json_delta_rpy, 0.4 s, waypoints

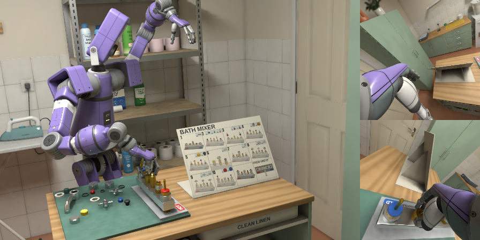R 472 -237 105, 0 0 -100, 82 58 0, 22, tips 13 28 124, 25 62 125, 7 68 126, -10 43 56. L 348 279 616, 0 0 -100, -100 0 0, 96, tips 15 12 123, 21 -106 124, 4 -106 125, -13 -107 122. Base. Camera 1443 -1407 704, -54 80 -24, 84 54 -7

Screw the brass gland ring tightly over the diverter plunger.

{"right": {"position": {"x": 0.2, "y": -0.4, "z": 28.7}, "grip": 0.38, "thumb": {"thumb_x": 1.2, "thumb_y": -6.1, "thumb_z": 1.0}, "index": {"index_x": -0.9, "index_y": 11.6, "index_z": 1.0}, "middle": {"middle_x": -0.1, "middle_y": 4.9, "middle_z": 0.0}, "ring": {"ring_x": 1.0, "ring_y": -3.2, "ring_z": 7.3}}, "left": {"position": {"x": 0.0, "y": -0.2, "z": 0.1}}, "base": {"forward": 0.2, "left": 0.0, "turn_left": 0.0}}
